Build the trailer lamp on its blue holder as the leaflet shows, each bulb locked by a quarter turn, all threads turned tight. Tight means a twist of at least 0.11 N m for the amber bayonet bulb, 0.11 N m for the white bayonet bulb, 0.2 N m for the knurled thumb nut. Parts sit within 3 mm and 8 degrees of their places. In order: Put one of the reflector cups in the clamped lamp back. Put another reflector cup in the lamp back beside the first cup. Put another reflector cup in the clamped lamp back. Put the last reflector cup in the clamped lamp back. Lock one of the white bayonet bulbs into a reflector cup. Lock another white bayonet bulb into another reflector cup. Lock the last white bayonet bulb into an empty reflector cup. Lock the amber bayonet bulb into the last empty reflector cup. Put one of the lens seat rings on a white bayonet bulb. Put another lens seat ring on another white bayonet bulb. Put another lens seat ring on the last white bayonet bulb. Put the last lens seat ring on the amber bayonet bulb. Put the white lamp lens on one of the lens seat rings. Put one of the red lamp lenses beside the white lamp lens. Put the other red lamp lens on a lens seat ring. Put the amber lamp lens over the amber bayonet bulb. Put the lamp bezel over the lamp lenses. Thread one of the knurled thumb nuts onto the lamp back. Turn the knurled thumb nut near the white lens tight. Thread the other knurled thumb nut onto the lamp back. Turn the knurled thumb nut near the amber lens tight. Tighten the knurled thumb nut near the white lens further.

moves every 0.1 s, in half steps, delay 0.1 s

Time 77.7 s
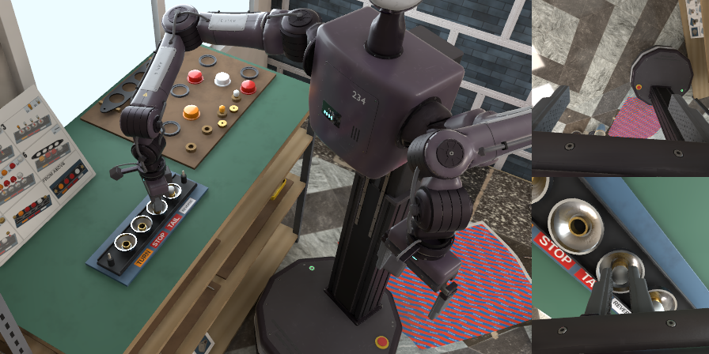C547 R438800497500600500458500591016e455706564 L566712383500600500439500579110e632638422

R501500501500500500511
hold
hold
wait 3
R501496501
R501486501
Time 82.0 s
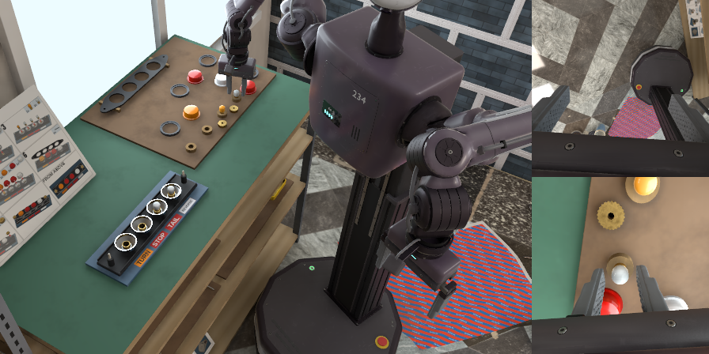C547 R487803620500600500401500516034e526669615 L566712383500600500439500579110e631638421

hold
hold
hold
hold
hold
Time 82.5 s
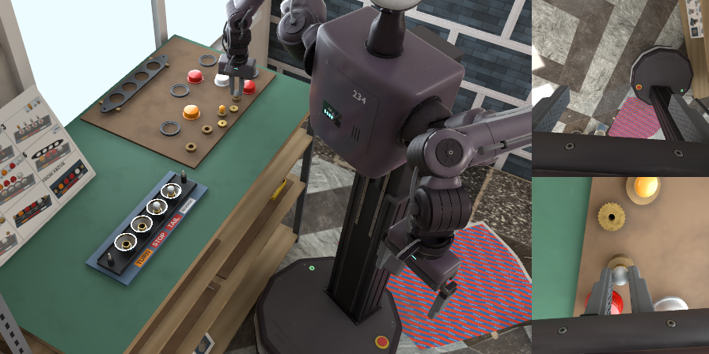C547 R487803620500600500401500516016e526669615 L566712383500600500439500579110e631638421

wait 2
R501486501
R501470499
R496448486
R488432471e514452478
R477438439500496500500e493454478
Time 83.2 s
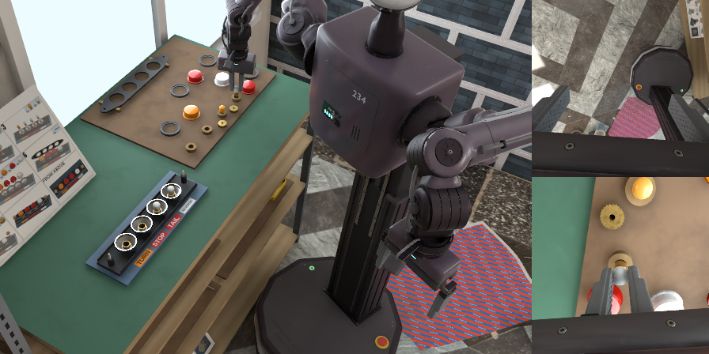C547 R486797619500600500401500516016e529665613 L566712383500600500439500579110e631638421

R465456407499492499500
R456476391499488499500
R451492384500484500500
R449498380500480500500
R452496379500478500500e427546510
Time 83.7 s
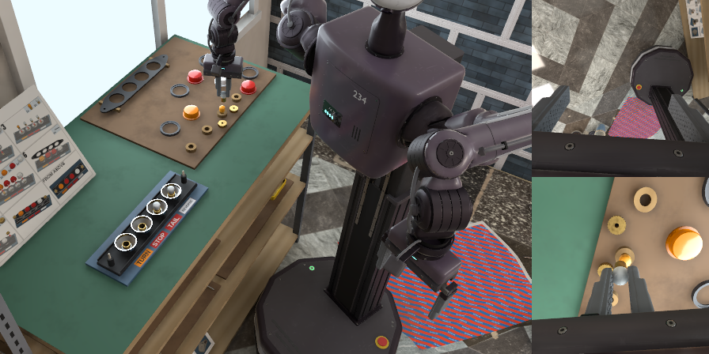C547 R476786594500600500400500507016e522660611 L566712383500600500439500579110e632638421

R454496381500476500500e418558507
R452496379500474500500e406566500
R451496378499474501500e399576487
R452496379499474501500e397588475
R452496379500472500500
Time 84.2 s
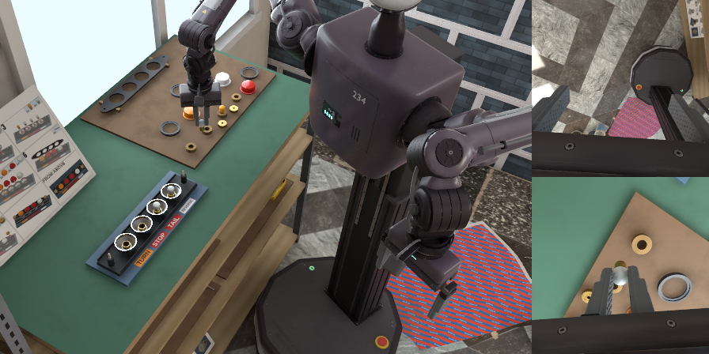C547 R462785560500600500401500484016e498677611 L566712383500600500439500579110e632639422

R454496384500474500500
R465496407500480500500
R475496432500486500500
R480496444499488501500e458538457
R481498446499488501500e456520450
